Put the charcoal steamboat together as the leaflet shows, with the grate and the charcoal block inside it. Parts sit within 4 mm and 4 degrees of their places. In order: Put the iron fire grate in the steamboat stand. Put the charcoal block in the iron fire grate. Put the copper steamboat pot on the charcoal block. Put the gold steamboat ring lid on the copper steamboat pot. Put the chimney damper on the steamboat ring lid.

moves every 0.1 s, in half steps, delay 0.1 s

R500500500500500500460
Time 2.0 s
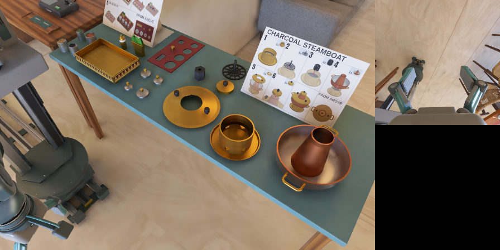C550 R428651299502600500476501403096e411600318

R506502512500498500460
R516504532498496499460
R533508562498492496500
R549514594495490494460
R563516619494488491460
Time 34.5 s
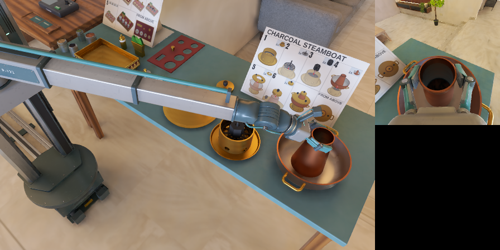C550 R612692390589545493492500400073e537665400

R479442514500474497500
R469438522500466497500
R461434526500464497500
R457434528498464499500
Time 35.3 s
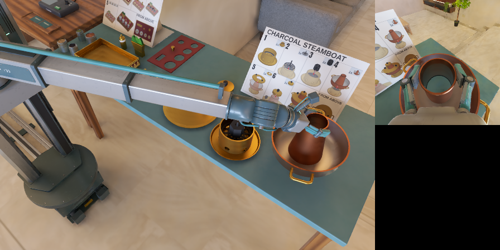C550 R604678396587545521524500403072e530652391

hold
hold
hold
hold
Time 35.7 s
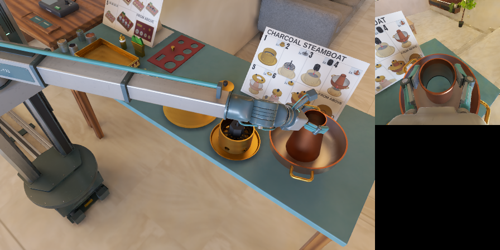C550 R602676397586544524527500404072e529651390

R494492501
hold
R494490501
R492488501
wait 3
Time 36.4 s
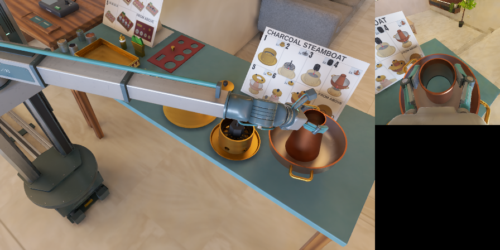C550 R602676397586544524527500404072e528650391

hold
R489484504500494497500
R480474507500488497500
R468464513500478500500
R457456518499468502500
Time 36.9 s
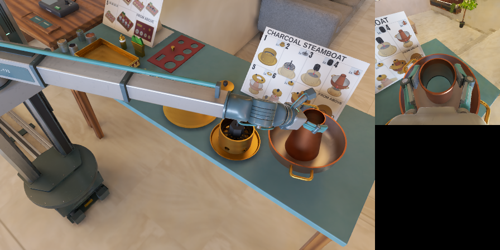C550 R601675398586544527530500405072e527649389

R445452524499460502500
R434448528499454502500
R422444534500452500500
R411442539499450502500
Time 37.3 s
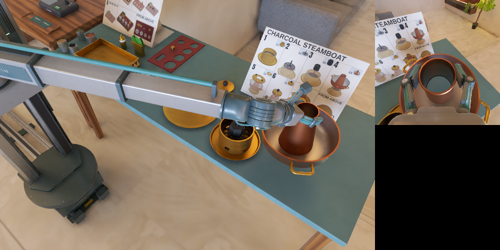C550 R593669401577546544550500413072e524642384

R399442545499450502500
R391440549499450502500
R386440550499452502500
R383442550499452502500
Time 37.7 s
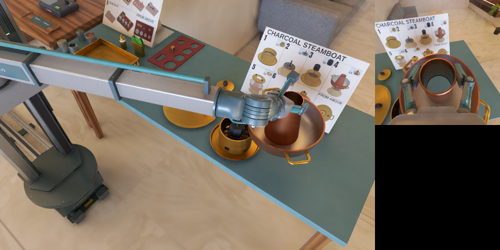C550 R578661408562547563571500429072e518634381

R386450550499450502500
R393456547500450500500
R402464541500450500500
R414472535498450499500
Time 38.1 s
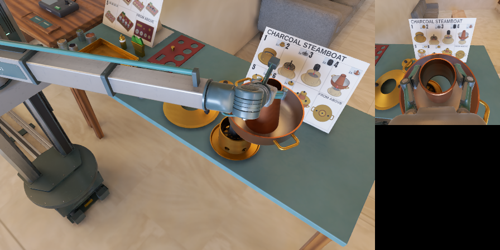C550 R562654416544548576587500450072e513628381

R427484531497450500500
R438492526497450500500
R449502522497450500500
R457508518499452502500
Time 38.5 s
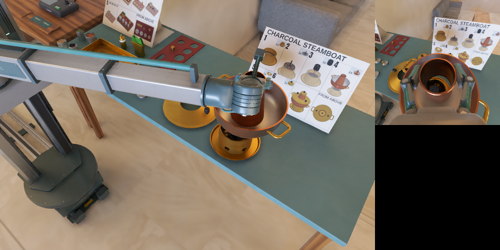C550 R550652420522549584597500475072e515627381

R468520513499456502500
R477528508499464502500
R485540504498476499500
R492546501
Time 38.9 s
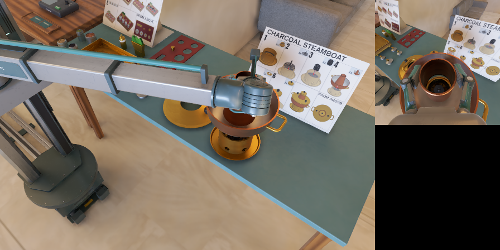C550 R546656423502550586600501498072e522630382

R494548501
R497546500500498500500
R498538499
R498528499
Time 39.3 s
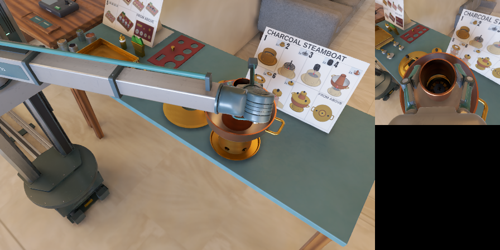C550 R545664423499551586600500501072e522638382

R498514499
hold
hold
hold
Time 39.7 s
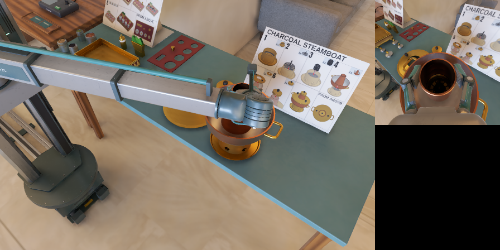C550 R545668423499551586600500502072e522640382

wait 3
R500492497
hold
hold
R500494497497500500500
R498494499493500500500
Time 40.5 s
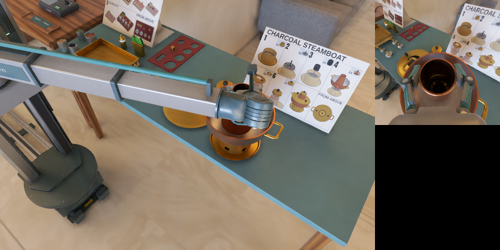C550 R545668423499551586600500502072e522640382

R500494500491502498500
R500492500491502498500
R500492500
hold
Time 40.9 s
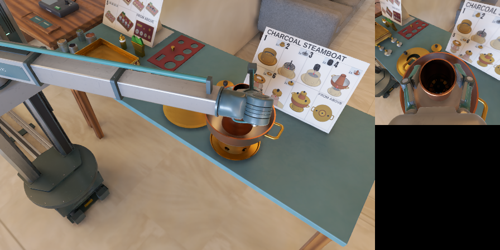C550 R546668423499555584600500501072e522638383

hold
hold
R498494496
R499498494498500499500
R498502493
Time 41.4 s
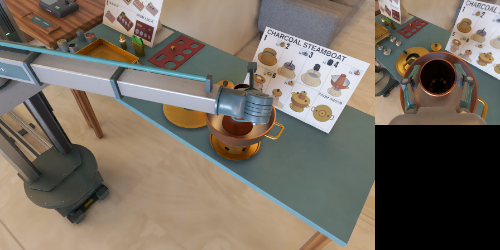C550 R546668423500555583600500501072e522638383

R499506494
R498508496
R498508499
R497510500
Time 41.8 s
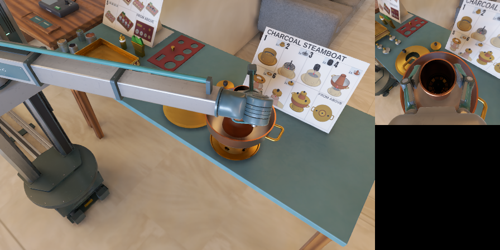C550 R546670422500556583600499501072e522640383

R496508502498500499500
R496508505496500499500
R496506505
hold
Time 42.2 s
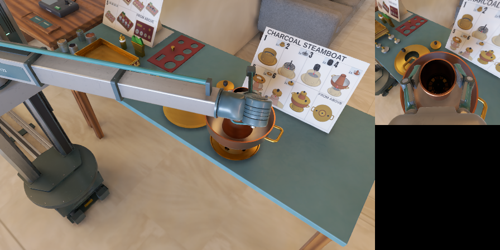C550 R546672423500557582600499501072e522641384

hold
R500494497
R498494496
hold
hold
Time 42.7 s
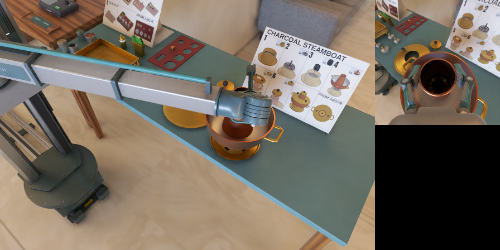C550 R546672423500557582600499501072e522640384

hold
hold
R497500500501500498524
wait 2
R498500499
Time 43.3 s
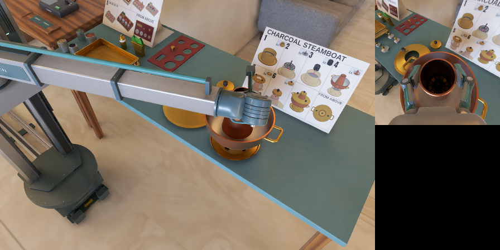C550 R545672423500557582600499501075e522641384

hold
hold
hold
hold
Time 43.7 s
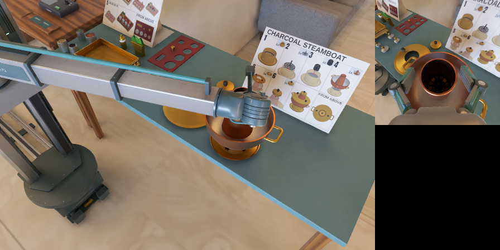C550 R545672423500557582600499501096e522641384

hold
hold
R503502500
R503504500
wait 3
R500482483
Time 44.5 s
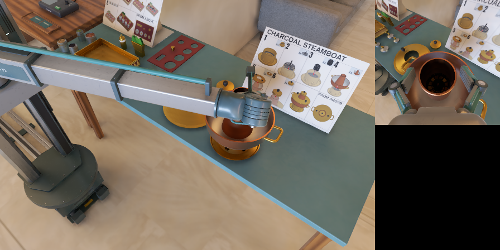C550 R546673423500557582600499501096e522641384

R501466466
R501446446
R497438440499502502460
R485446459492514504460
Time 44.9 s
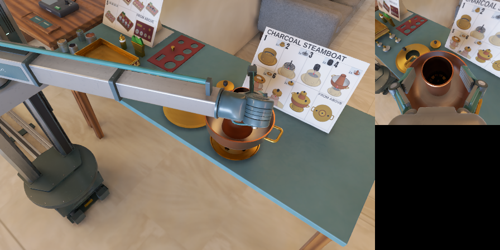C550 R546667416500557582600499501096e522636378

R468462489484528505460
R440478530475542506460
R413488563468552506460
R394498586468556506500
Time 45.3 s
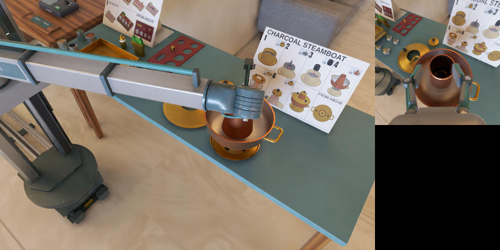C550 R539662417512565575599501483052e509627384

R383508597468556503500
R384522603472556501500
R390538605474554498500
R401560603478550499500
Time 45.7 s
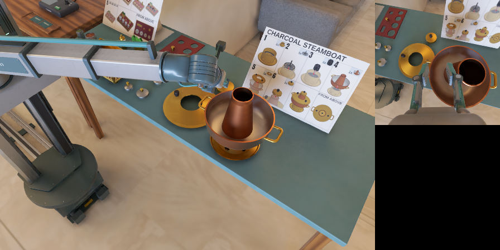C550 R521664433531577557589498455041e480624408

R412578601480546500500
R421596599483538502500
R425608597488530503500
R425612594491520506500
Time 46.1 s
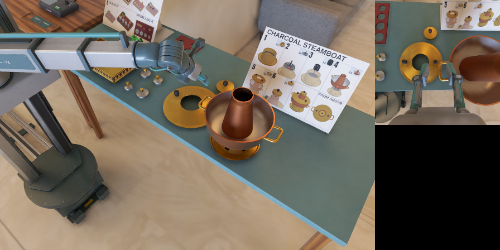C550 R509677448541581541577493437041e461634429

R423610593494512508500
R418606593496504509500
R414602595497498510500
R411600596496496512500
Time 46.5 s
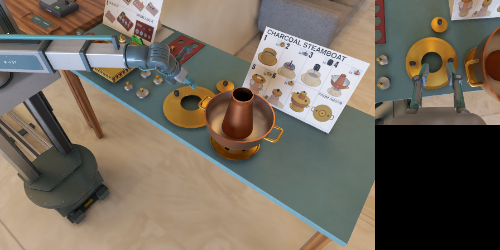C550 R497694463540584537574494433041e449647444

R413596593498492513500
R425586581499492512500
R443570563500492510500
R463546540
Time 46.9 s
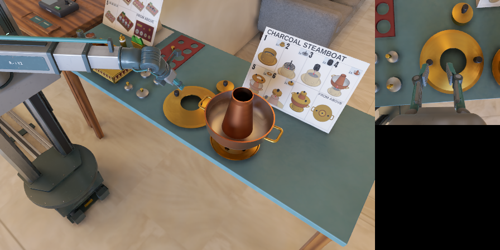C550 R485708476533587537577498436041e441657455

hold
hold
R499502502499500502500
hold
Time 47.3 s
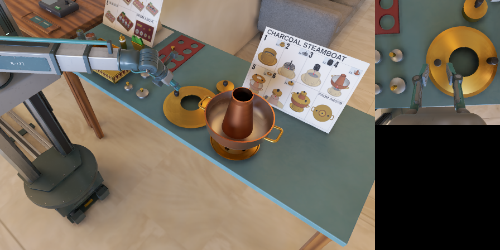C550 R482711478531587538578499437041e440659457

hold
R500500500
R500504500500500500493
R504520505
R507540510
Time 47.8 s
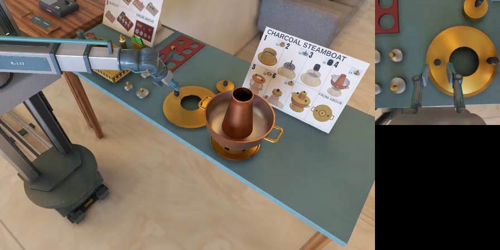C550 R482711478531588537578499437040e440660457

R510554513
R512560514
R510558513
R510552513
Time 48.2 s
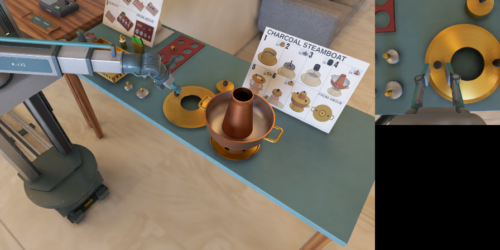C550 R484719480531587537578499437034e442667459

R506538509
hold
hold
R500502500500500500466
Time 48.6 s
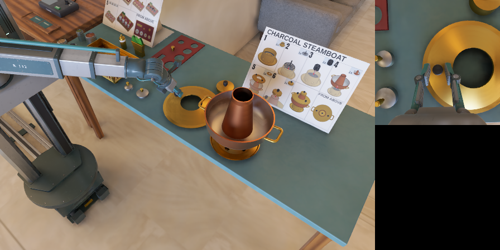C550 R485725481531587537578499437034e442671460

hold
hold
hold
hold
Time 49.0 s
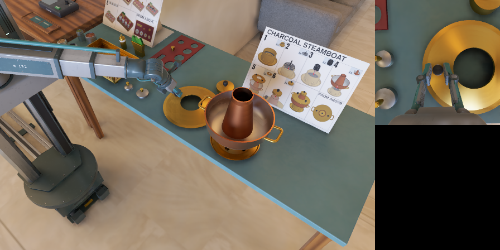C550 R485725481531587537578499437024e443671460

hold
hold
hold
R499488502
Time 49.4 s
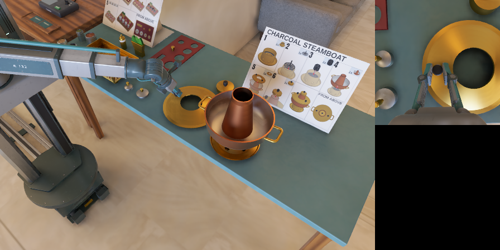C550 R485725481531587537578499437023e443671460

R498474503
R493458510
R487446518
R476430529
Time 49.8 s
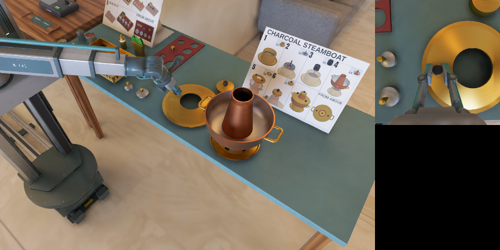C550 R484720483530588538578500437023e442667461

R470420537500498497500
R471424536
R476434529
R486458519
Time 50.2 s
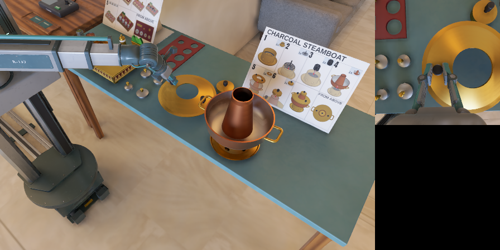C550 R480709488530587538578500437023e438658465

R492476511
hold
hold
hold
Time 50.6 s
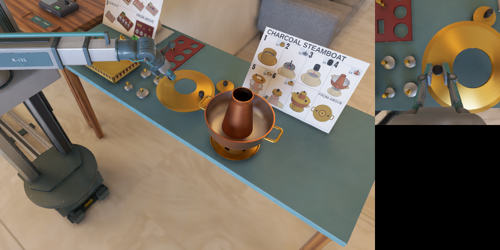C550 R479706489530587538578500438023e437655466

R498474506497498498500
R498448516
R498410523497496498500
R500384527498496496500
R509366514498494496500
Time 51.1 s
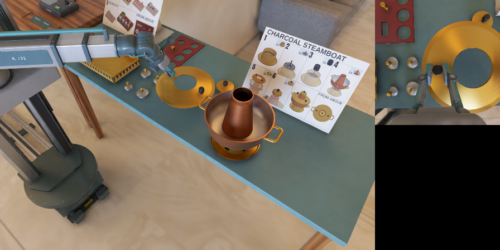C550 R479699491530588537579499438023e437647469

R520360497498494496500
R533362472498494496500
R543368449498494496500
R551378431
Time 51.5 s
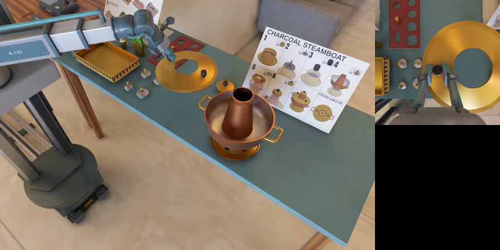C550 R482678491530588538581498441023e441629467

R558388419498496496500
R564400408
R569410401
R573420395498498499500
